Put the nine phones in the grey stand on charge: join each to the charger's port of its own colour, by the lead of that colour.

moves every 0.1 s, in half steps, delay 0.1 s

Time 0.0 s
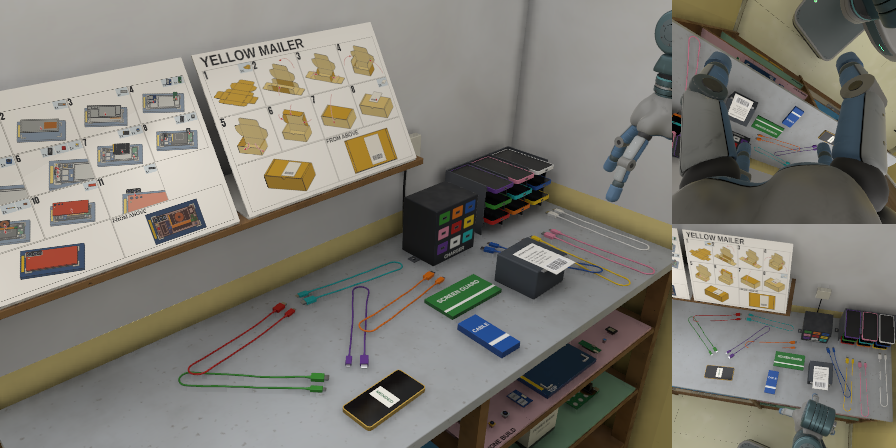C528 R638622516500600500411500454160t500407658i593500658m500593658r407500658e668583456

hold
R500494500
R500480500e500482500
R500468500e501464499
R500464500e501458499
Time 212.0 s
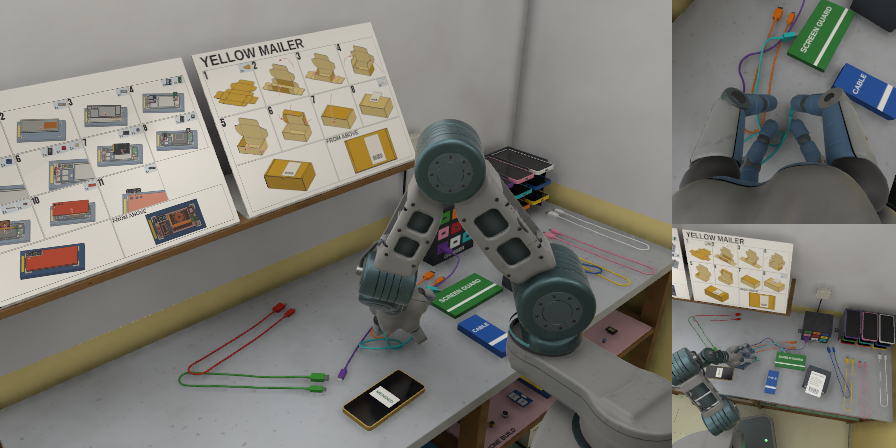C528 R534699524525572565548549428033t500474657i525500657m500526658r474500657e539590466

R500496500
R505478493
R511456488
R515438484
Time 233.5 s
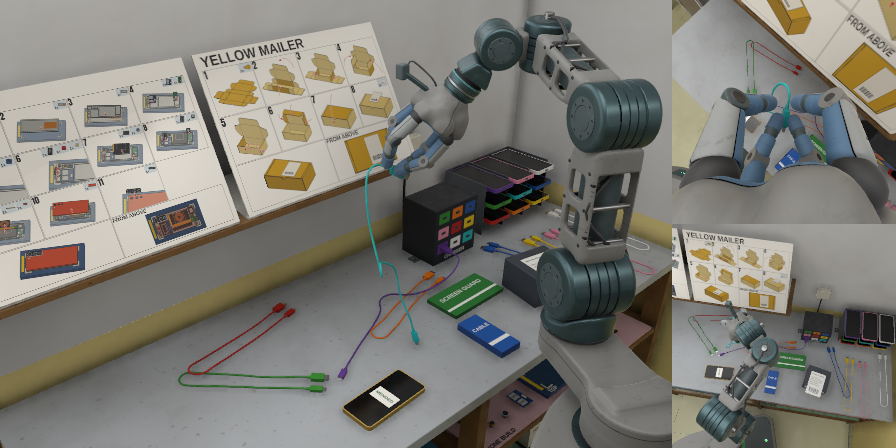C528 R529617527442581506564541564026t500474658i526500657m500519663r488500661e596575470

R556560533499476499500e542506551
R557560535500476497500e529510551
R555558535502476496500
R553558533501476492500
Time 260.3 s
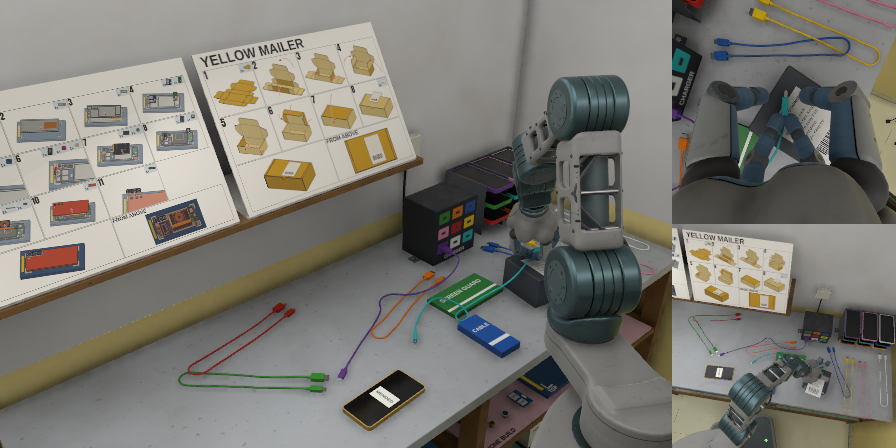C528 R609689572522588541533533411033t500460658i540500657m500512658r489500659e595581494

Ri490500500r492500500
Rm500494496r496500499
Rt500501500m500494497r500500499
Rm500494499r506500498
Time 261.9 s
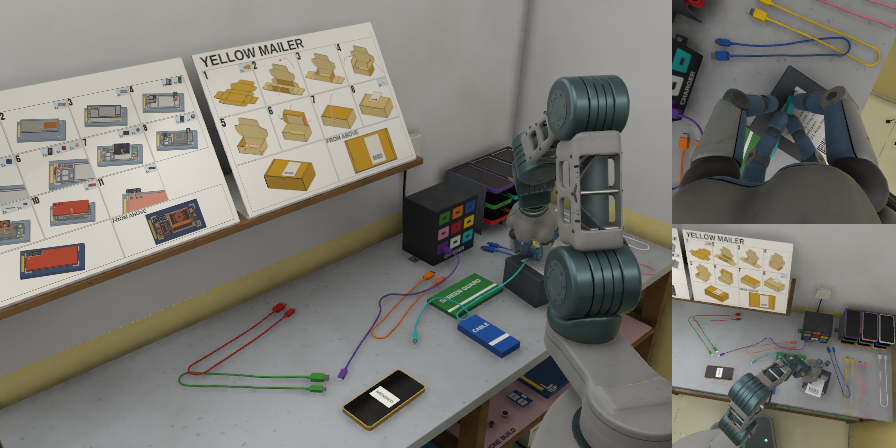C528 R609688572522588541533533411020t500476658i529500657m500515659r494500656e595581494

Rm500489494r489500501
Rm500492496r490500503
Rt500504499m500497499r492500504
Rt500505499m500503502r499500503
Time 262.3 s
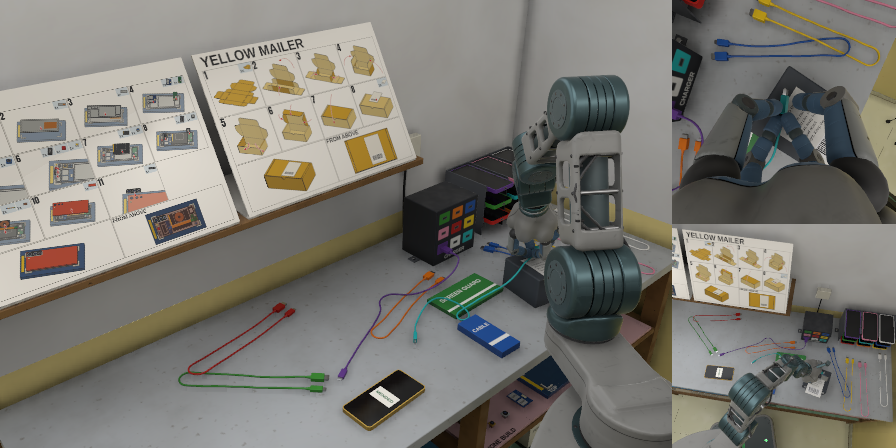C528 R609689572523588541533533411003t500484658i529500657m500507655r485500656e595581494

Rt500507498m500507504r503500501
hold
Rt500499500m500503501r504500499
Rt500494501
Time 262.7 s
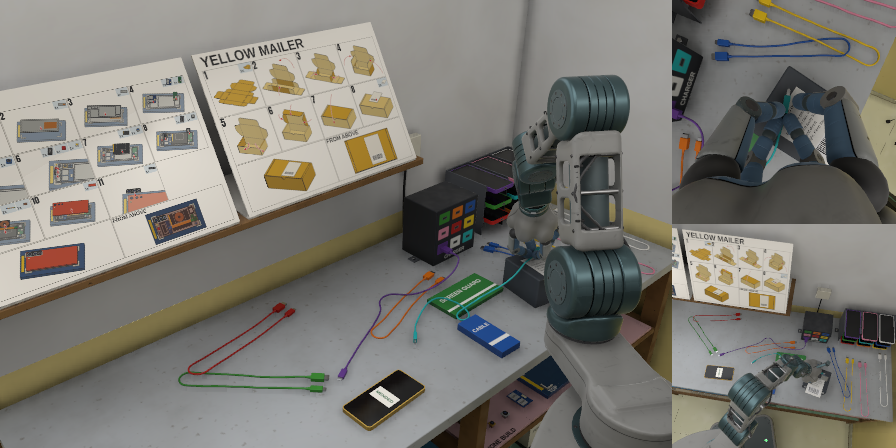C528 R609688572522588541533533411003t500490657i529500657m500512658r486500658e595581494

Rt500492501m500500498
Rt500493501m500499498
Rt500499500m500498498
Rt500503500
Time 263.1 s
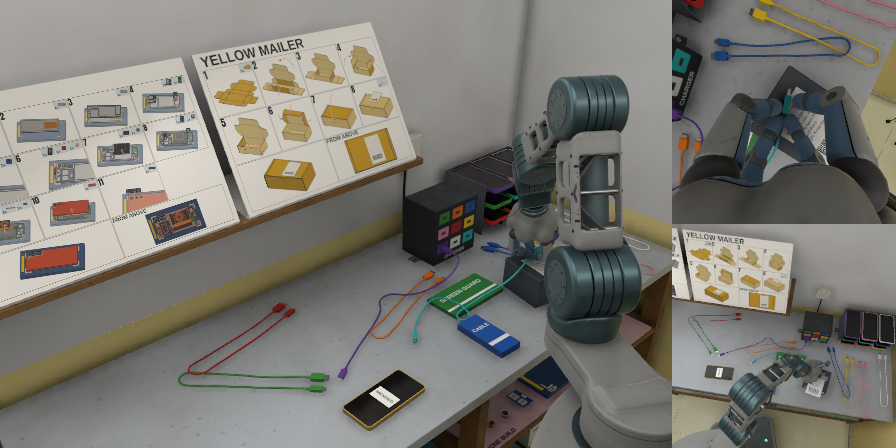C528 R609689572522588541533533411011t500482658i529500657m500512657r487500658e595581494

Rt500505500m500497500
Rt500503500m500497501
Rm500497502
Rm500498502
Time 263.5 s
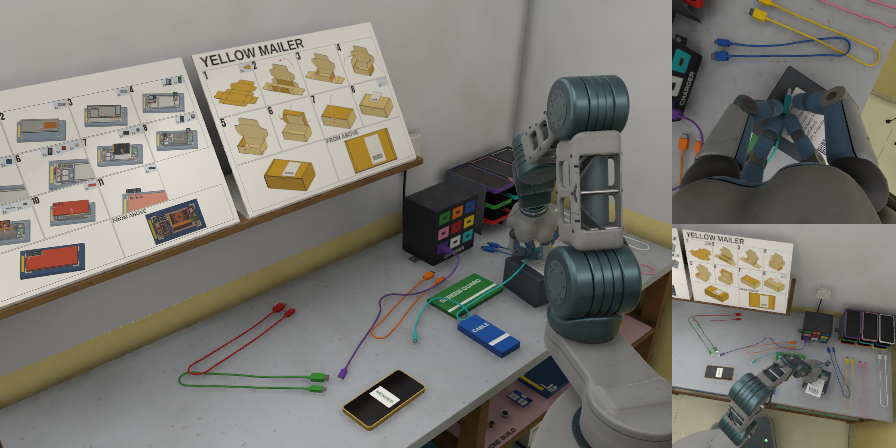C528 R609689572522588541533533411006t500486658i529500657m500511657r487500658e595581494

Rm500500501
Rm500501500
Rt500506499i494500500m500503499
Rm500503499
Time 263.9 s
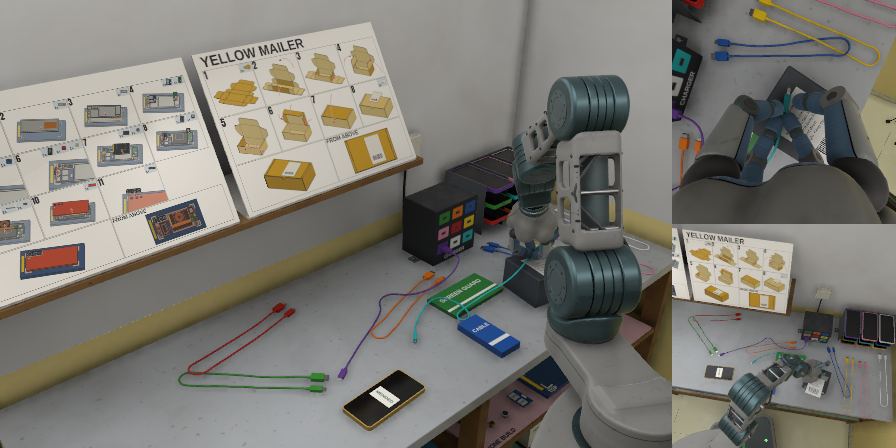C528 R609688572522588541533533411005t500486658i529500657m500510659r487500658e595581494

Rt500506499m500501499
Rt500508497i497500500
Rt500509496
Rt500511495m500498500
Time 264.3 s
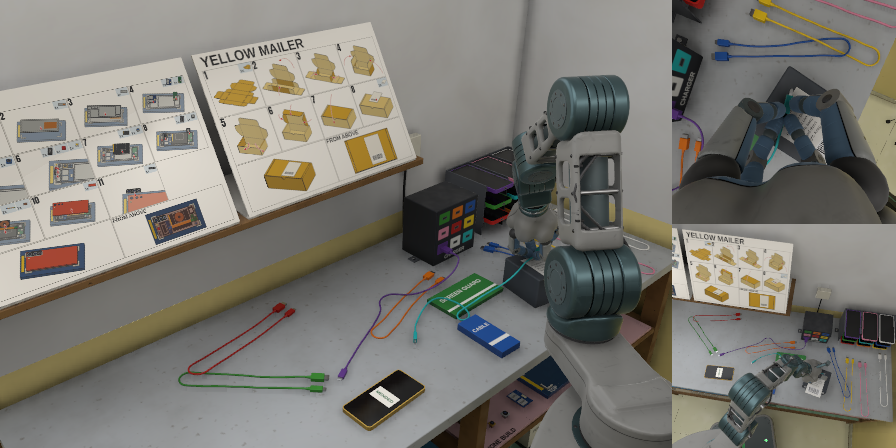C528 R609688572522588541533533411004t500490658i523500658m500513658r487500658e595581494

Rt500511494i498500500m500497499
Rt500511493m500495499
Rt500510492i497500499m500493497
Rt500503498m500491496
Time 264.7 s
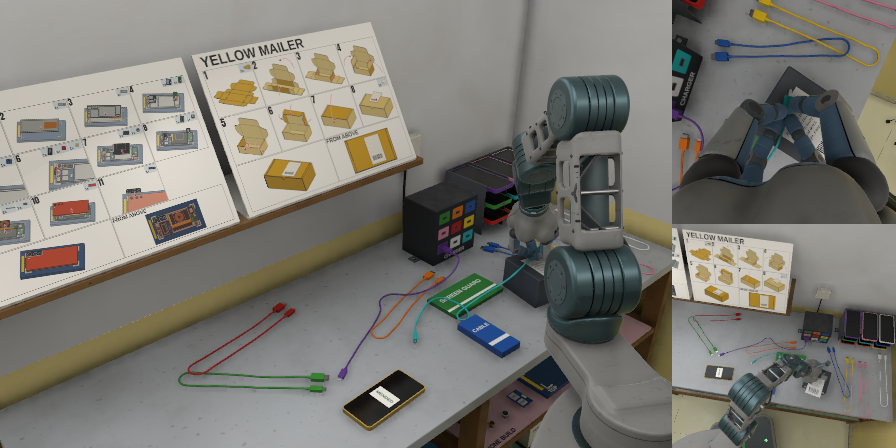C528 R609688572523588541533533411002t500493657i523500658m500514659r487500658e595580494

Rt500501500i497500498m500490495
hold
Rt500499501i501500500m500501500
Ri502500501m500503501
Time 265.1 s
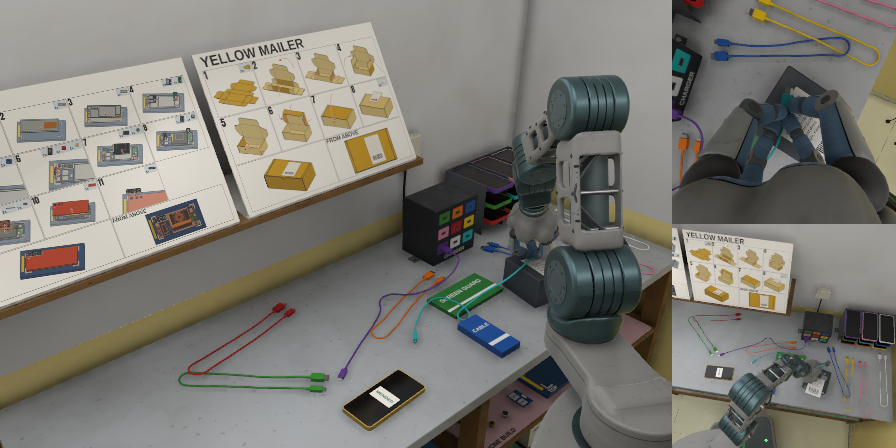C528 R609689572523588541533533411000t500493657i520500657m500509657r486500658e595581494

Ri502500501
Rm500502501
Rm500503501
hold
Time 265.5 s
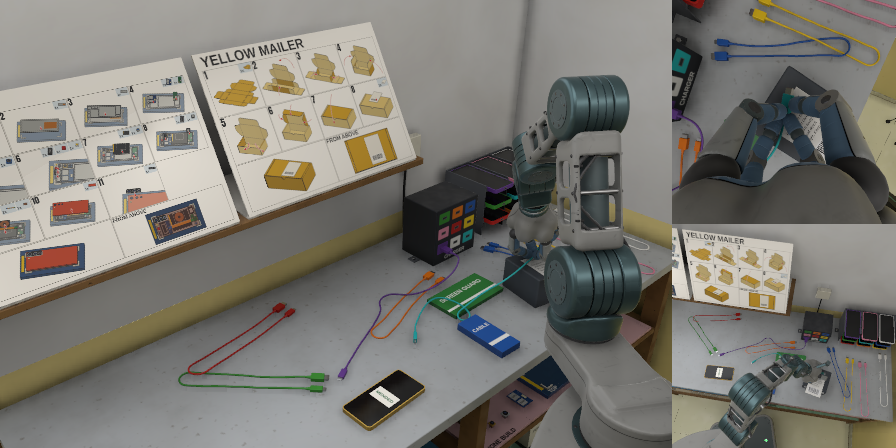C528 R609689572523588541533533411000t500492657i522500657m500511657r486500658e595581494

Rm500504501
hold
R500502500m500502501
R500506500m500499500
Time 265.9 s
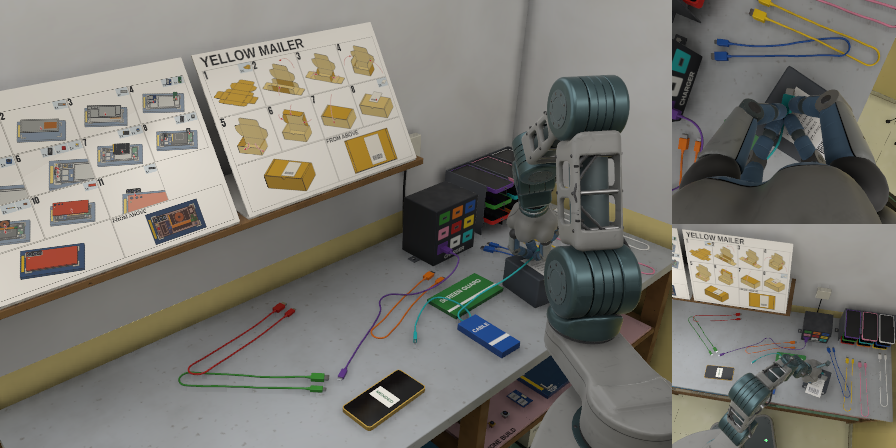C528 R609689572522588541533533411003t500492657i522500657m500514658r486500658e595581494

R500506500m500498499
Rm500497499r503500499
Rm500496499r505500499
R500500500m500496499r506500498
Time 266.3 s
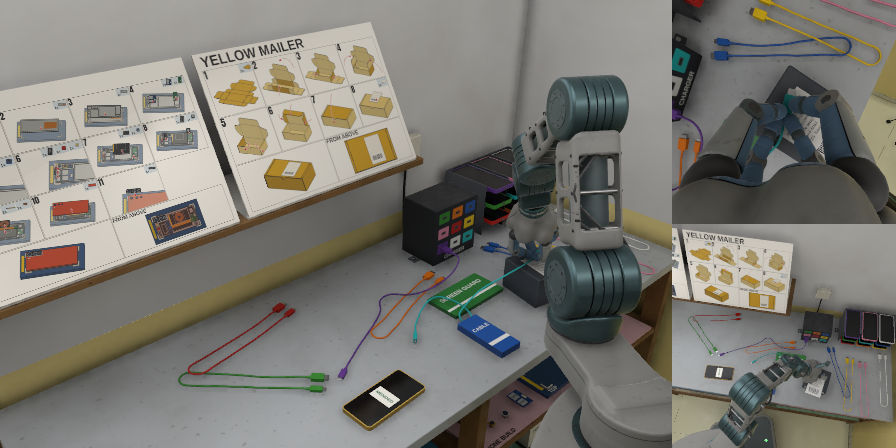C528 R609689572522588541533533411002t500492657i522500657m500513658r487500658e595581494

Rm500499500r507500498
Rr504500498
Rr502500499
hold
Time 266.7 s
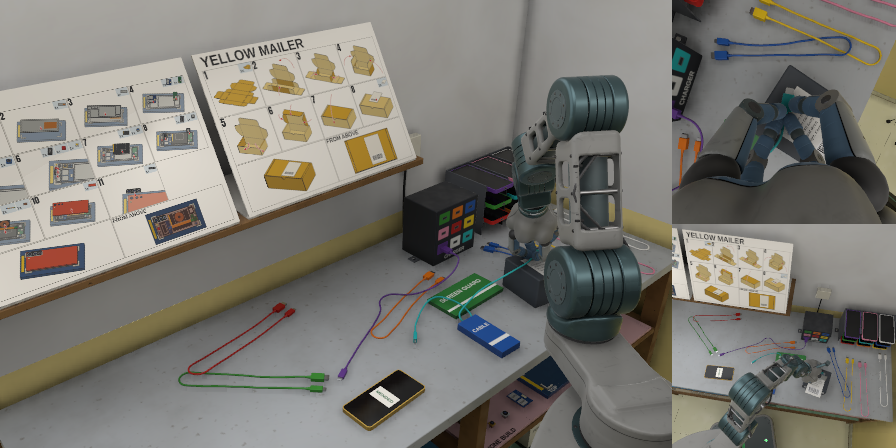C528 R609689572522588541533533411001t500492657i522500657m500511658r487500659e595581494

Rt500498500i502500500r501500499
Rt500484500
hold
Rr503500499
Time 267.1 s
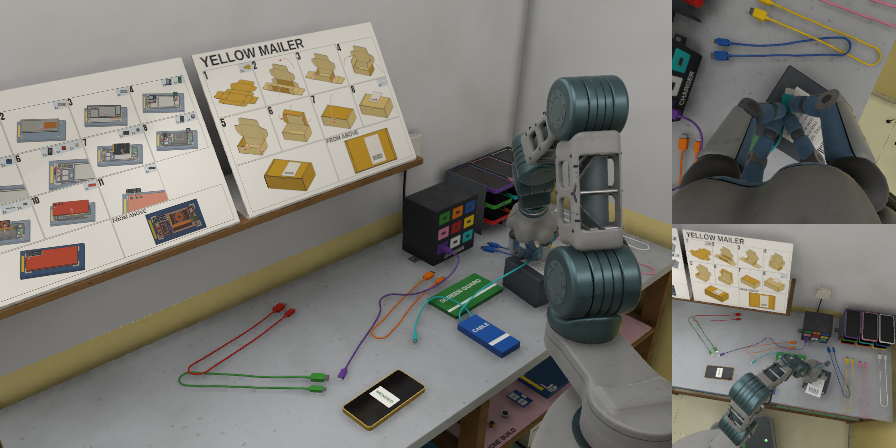C528 R609689572522588541533533411004t500488657i523500657m500512658r487500658e595581494

Rr502500499
hold
Rr501500499
hold
Rr501500500
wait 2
R500502500507502496500
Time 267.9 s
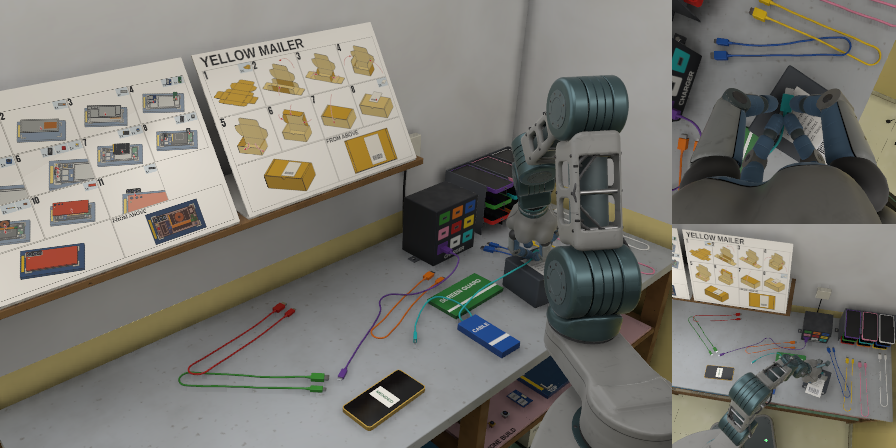C528 R609689572522588541533533411017t500476657i524500657m500511658r487500658e595581494

R499502499513504494500
R497502497516506491500r501500499
R497502497518506490500
R497502497518506490500
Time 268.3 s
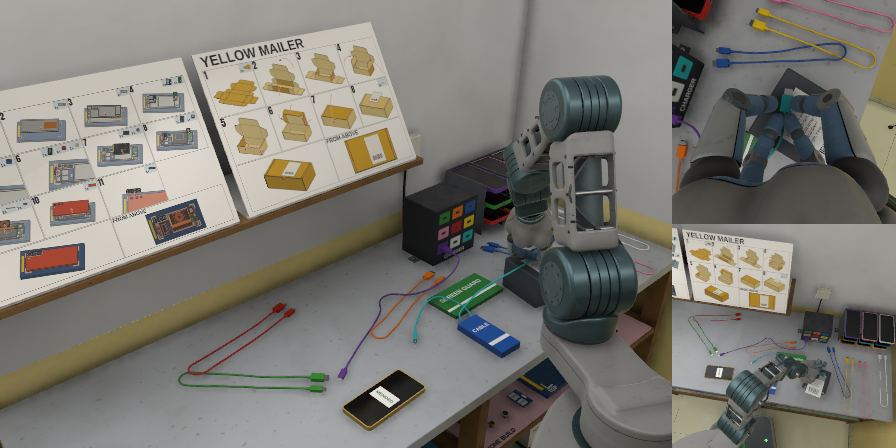C528 R609689572528583548532540414017t500476657i524500657m500512658r488500658e592581494

R497502497518506490500
R500500500513504491500
R501500501507504493500
R504500504
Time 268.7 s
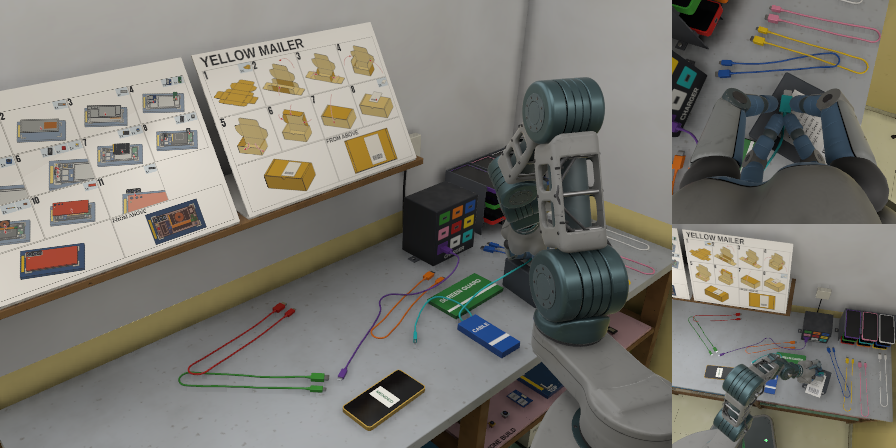C528 R609689572535575556532547417017t500476657i524500657m500512658r488500658e586582495

R505502506501500499500r501500500e489504502
hold
hold
hold
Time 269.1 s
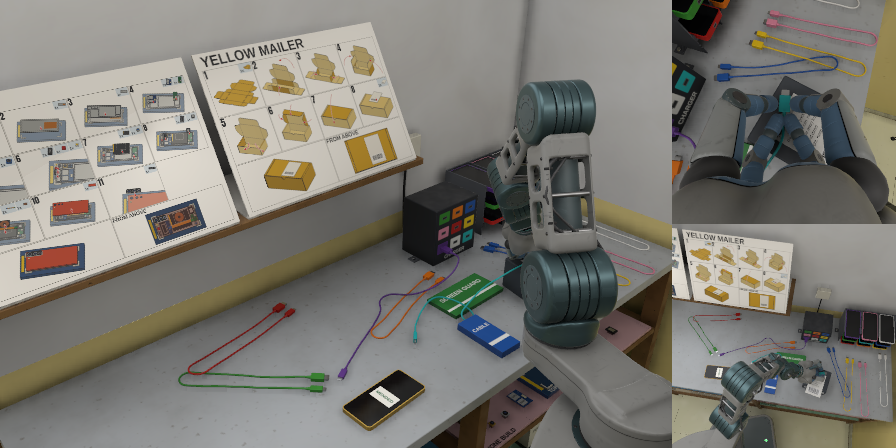C528 R610689572536574557532547418017t500476657i524500657m500512658r488500658e584583495

hold
R500500500
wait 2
Rm500506500r494500500
hold
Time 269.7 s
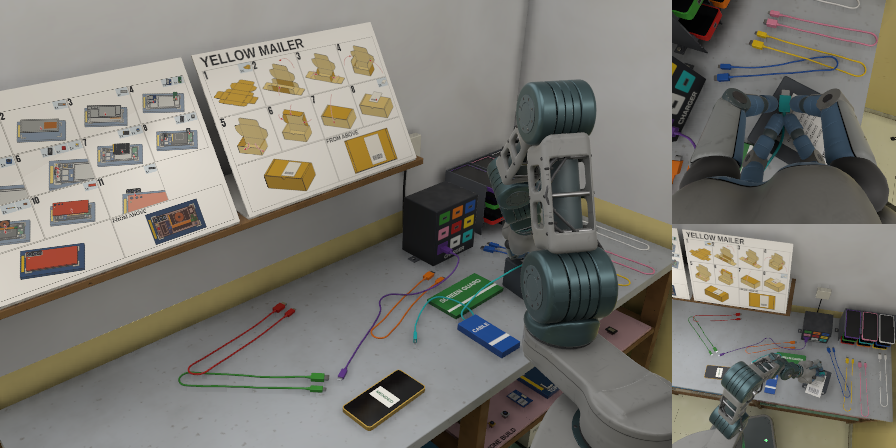C528 R610689572536574557532547418018t500476657i524500657m500512658r487500658e584583495

hold
Rm500508500r492500500
Rm500510500r490500500
Rm500511501r489500501
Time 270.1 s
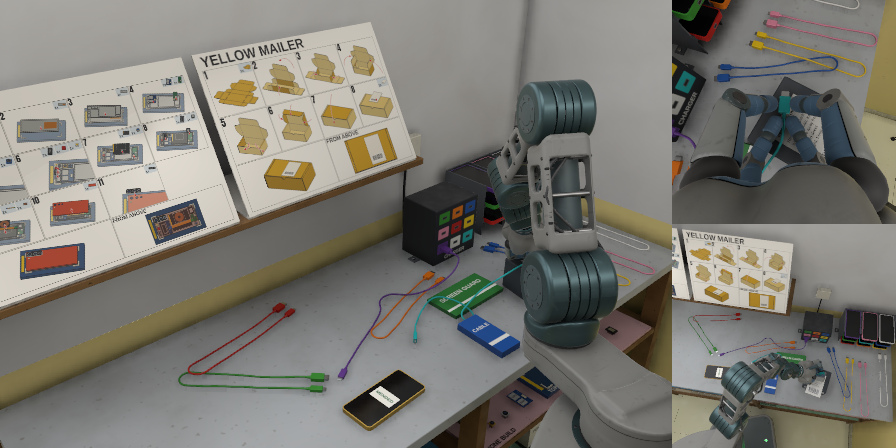C528 R610689573536574557532547418022t500476657i524500657m500516656r483500656e584583495

Rm500511502r489500503
Rm500509504r493500504
Rm500502503r501500502
Rm500495501r508500501
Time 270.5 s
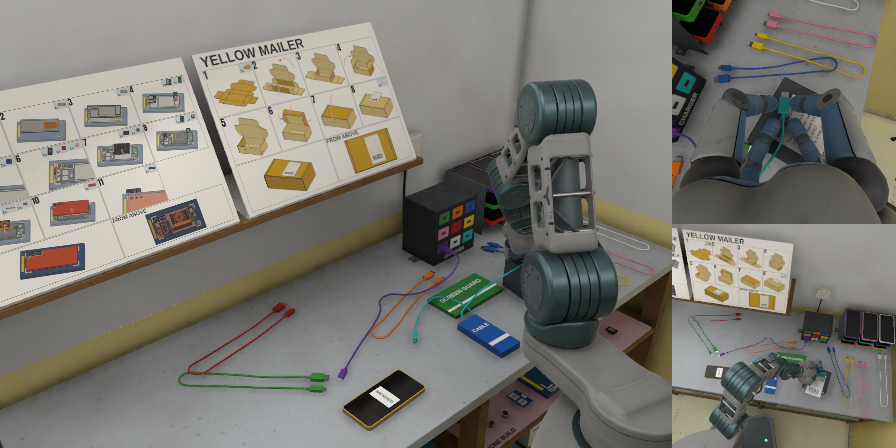C528 R610689572536574557532548418026t500476657i524500657m500521656r479500657e584582495

Rm500491500r509500500
Rm500491500r509500500
Rm500494501
R505500503m500501501r502500500
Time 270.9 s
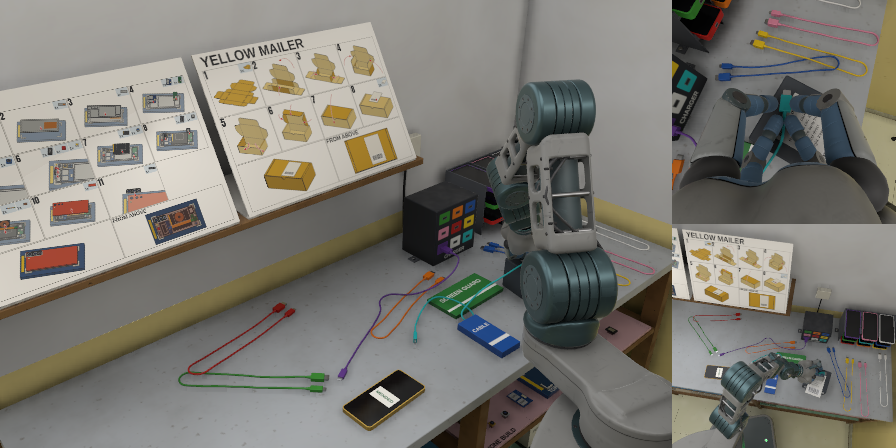C528 R609689573536574557532547418019t500476657i524500657m500513657r486500658e583583495

R508498506m500504500r498500499
R508498509r491500499
R505498509m500504500r491500500
Rr497500499
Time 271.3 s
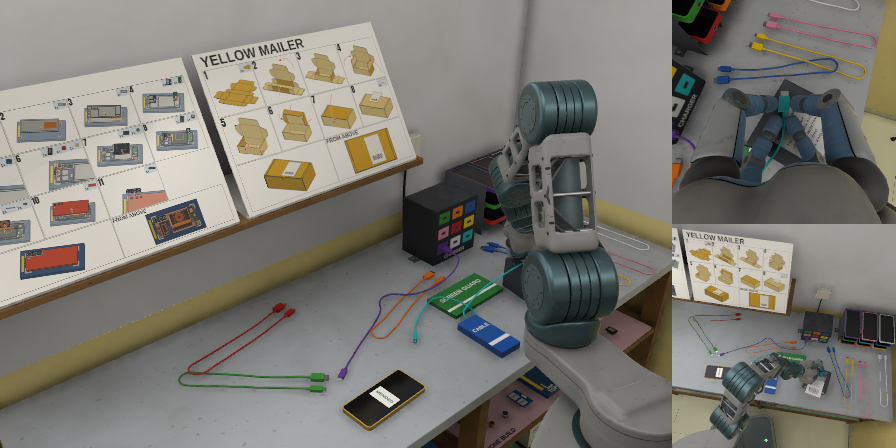C528 R611689574536574556531547418021t500476657i524500657m500516657r483500657e584583496

Rr499500500
Rr501500501
hold
Rm500502500r501500501
Rr502500500
Rm500503500
Rr501500500
Rm500503501r499500500
R499498501m500502502r499500500
Rm500502503
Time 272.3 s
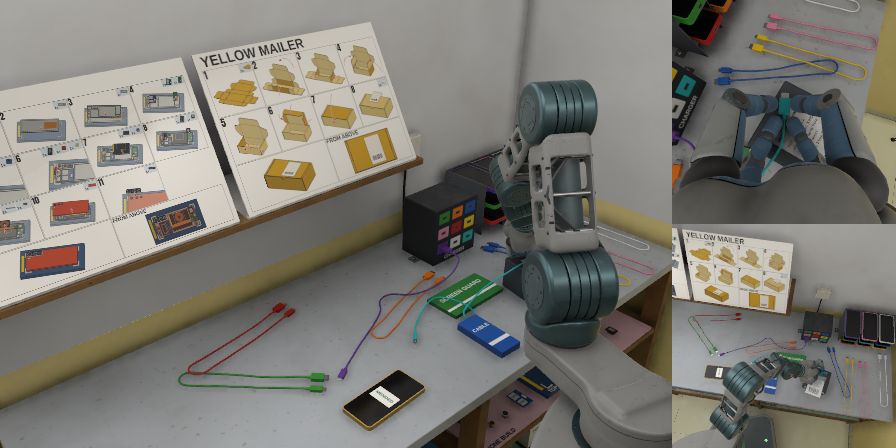C528 R611689574536574557532547418024t500476657i524500657m500518657r483500658e584583496

R499498501m500501503
Rm500500502
Rm500499500
Rm500499499
Rm500502500r496500500
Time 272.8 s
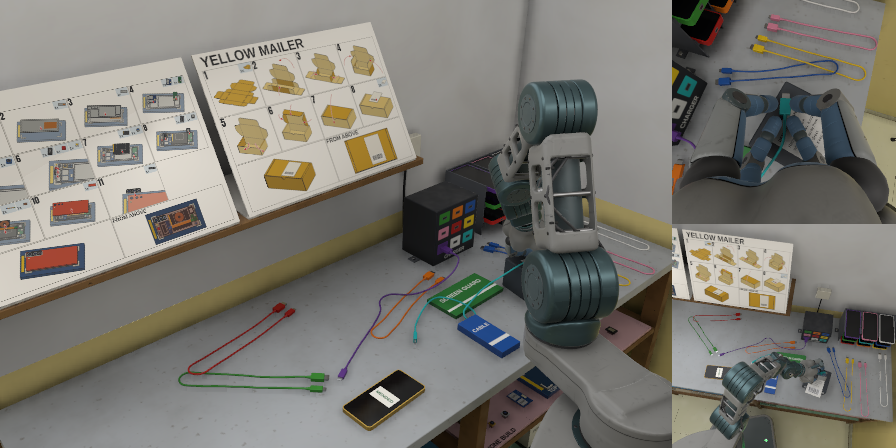C528 R610688574536574557532547418023t500476657i524500657m500518659r482500658e584583496

Rm500503500
Rr496500500
Rm500505500
Rm500507500
Rm500509500
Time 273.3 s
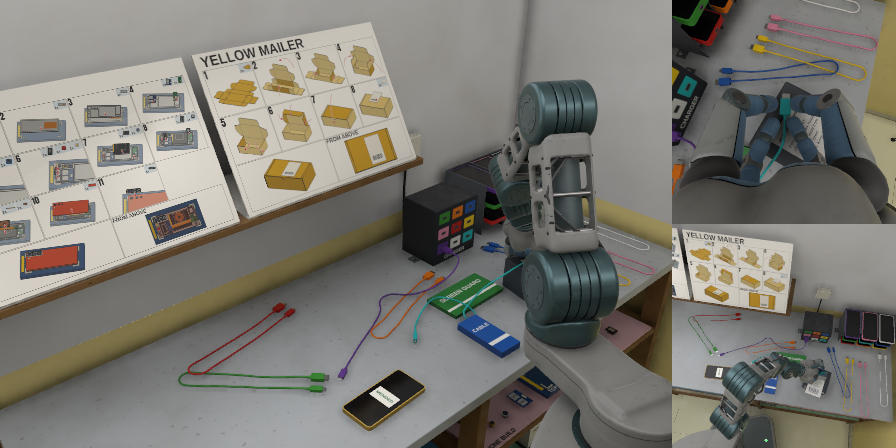C528 R610688574536574557532547418025t500476657i524500657m500520658r478500658e584583496

Rm500509501
Rm500508502
Rm500505504
Rm500498502
Rm500493501
Rm500493501
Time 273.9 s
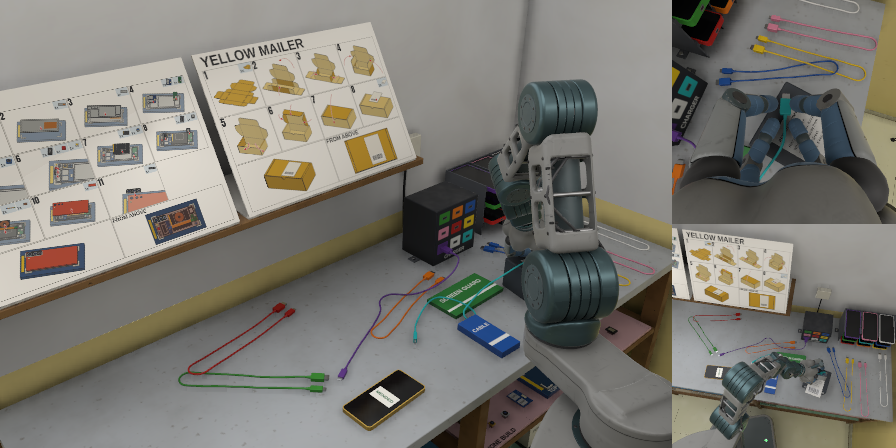C528 R610688574536574557532547418028t500476657i524500657m500522658r478500658e584583495

hold
Rm500500501
R503500503m500504500r499500500
R505500506
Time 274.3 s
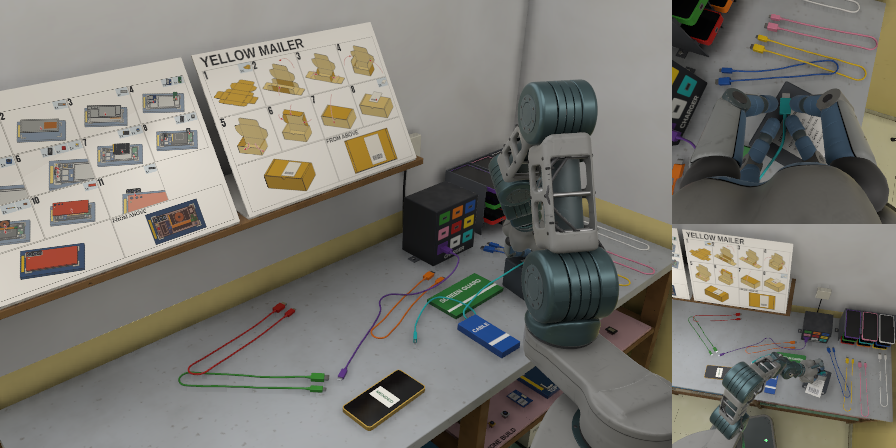C528 R610688574536574557532547418021t500476657i524500657m500516659r478500657e584583496

R505500506m500504499r498500501
R504500507m500506499
Rm500507500r499500501
Rm500507500
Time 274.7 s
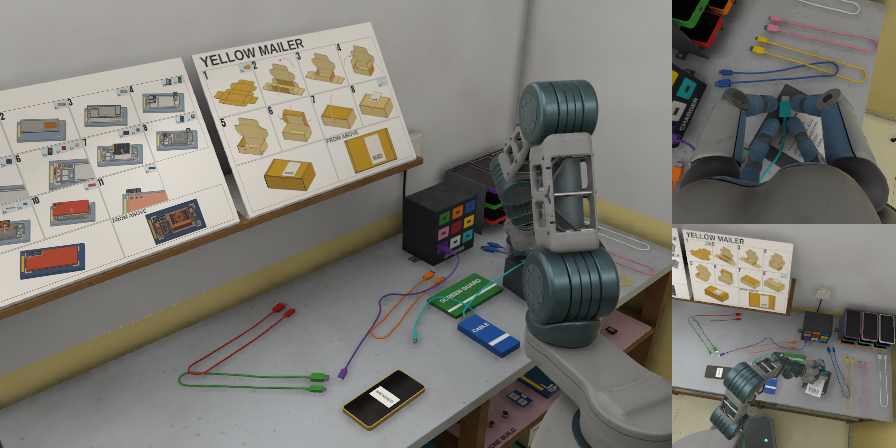C528 R611688575536574557532547418026t500476657i524500657m500520658r478500657e585583496

Rm500506501
Rm500505503
Rm500500503r500500499
Rm500494501
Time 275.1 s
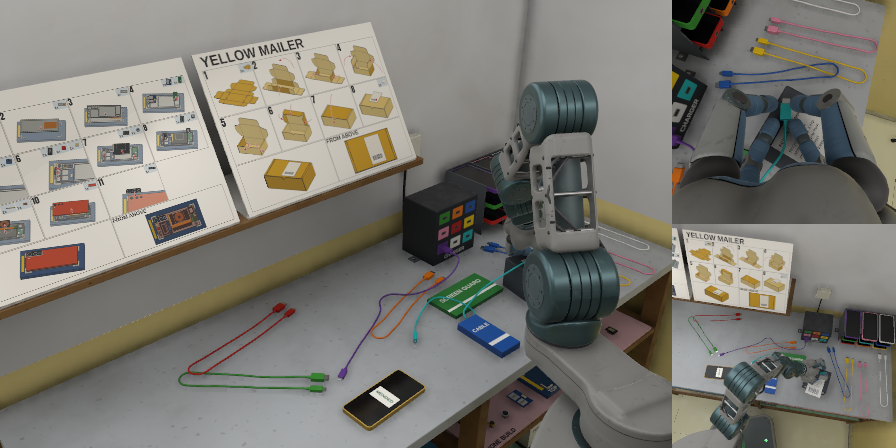C528 R611688576536574557532547418028t500476657i524500657m500523657r477500658e585583496

Rm500492501
R501502501m500494501
Rm500498501r500500501
Rm500503500
